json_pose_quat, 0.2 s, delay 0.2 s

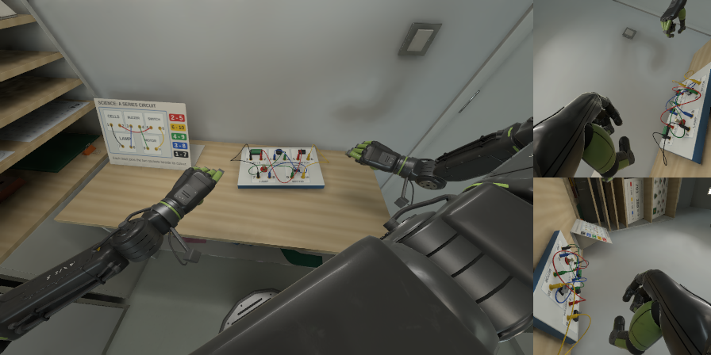R 347 -530 199, 81 -10 -58, 46 72 52, 14, tips 17 27 106, 17 67 108, 7 43 74, -10 40 66, -22 39 60. L 441 -61 240, 64 -45 -62, -7 77 -63, 9, tips 18 -30 106, 18 -64 108, 6 -43 74, -10 -40 66, -22 -39 60. Base. Head -29 50. Camera 89 -40 641, 56 -31 -77, -48 -88 0
{"right": {"position": [0.347, -0.530, 0.199], "rotation": [0.442, 0.352, 0.815, 0.129], "gripper": 0.014, "thumb": [0.017, 0.027, 0.106], "index": [0.017, 0.067, 0.108], "middle": [0.007, 0.043, 0.074], "ring": [-0.010, 0.040, 0.066], "little": [-0.022, 0.039, 0.060]}, "left": {"position": [0.441, -0.061, 0.240], "rotation": [0.311, -0.147, 0.889, -0.302], "gripper": 0.009, "thumb": [0.018, -0.030, 0.106], "index": [0.018, -0.064, 0.108], "middle": [0.006, -0.043, 0.074], "ring": [-0.010, -0.040, 0.066], "little": [-0.022, -0.039, 0.060]}, "base": [0.000, 0.000, 0.000], "head": [-0.505, 0.874]}

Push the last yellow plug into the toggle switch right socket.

{"right": {"position": [0.347, -0.529, 0.197], "rotation": [0.441, 0.351, 0.816, 0.130], "thumb": [0.017, 0.026, 0.107], "index": [0.017, 0.068, 0.108], "ring": [-0.010, 0.041, 0.066], "little": [-0.021, 0.039, 0.060]}, "left": {"position": [0.440, -0.061, 0.240], "thumb": [0.018, -0.029, 0.106], "little": [-0.021, -0.039, 0.060]}, "head": [-0.503, 0.874]}
